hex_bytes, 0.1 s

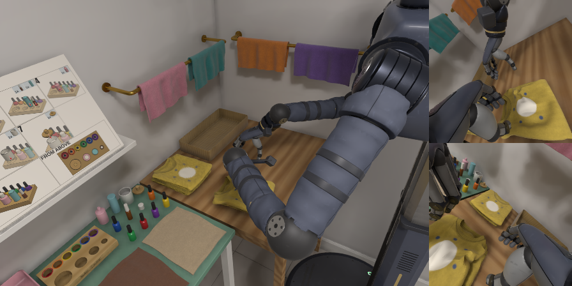R 74 737 941, -6 100 -7, -93 -3 37, 70, tips 15 5 124, 21 89 125, 4 89 125, -12 90 122, -27 88 110. L 32 705 784, -2 99 13, -4 13 -99, 33, tips 15 -23 124, 21 -71 125, 4 -71 125, -12 -71 122, -28 -73 109. Base. Camera 858, -5 58 82, 100 8 0

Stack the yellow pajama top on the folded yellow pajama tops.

80080080080080080046F8008008008008008008008008008008008008008008007647837FC7FF8216A6A79800800800800800800800800800800800800800800800800800800
